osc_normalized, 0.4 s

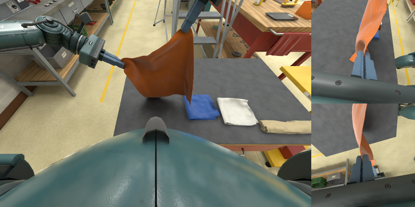R 472 -85 1159, 2 39 -92, -100 7 1, 2. L 476 131 1033, 1 -85 -53, -100 -1 -1, 2. Base. Head 0 54. Camera 102 0 1299, 58 0 -81, 0 -100 0

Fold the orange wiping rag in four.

[-0.113, -0.042, -0.062, 0.038, -0.007, 0.053, 1.00, -0.113, 0.069, 0.146, 0.232, 0.010, 0.009, 1.00, 0.000, 0.000, 0.000, 0.000, 0.000]
